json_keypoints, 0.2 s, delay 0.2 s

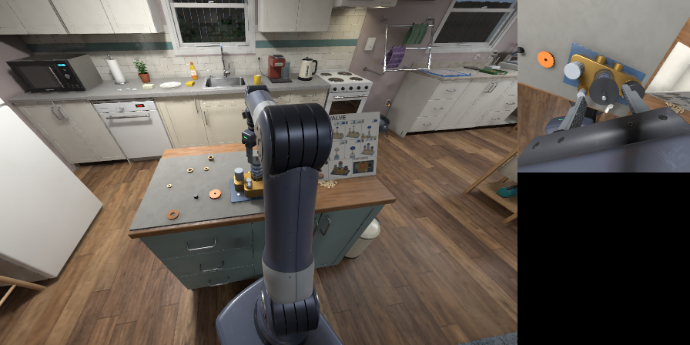R 487 -175 1091, 0 0 -100, 29 -96 0, 68. Base. Camera 12 109 1499, 63 -39 -67, -52 -85 0
{"arm": {"points": [486.9, -175.1, 1210.6, 474.6, -132.6, 1090.7, 499.8, -216.8, 1090.5]}, "base": [0.0, 0.0, 0.000]}

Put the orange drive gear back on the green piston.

{"arm": {"points": [496.3, -135.5, 1231.2, 470.5, -99.8, 1111.2, 522.8, -170.3, 1111.1]}}
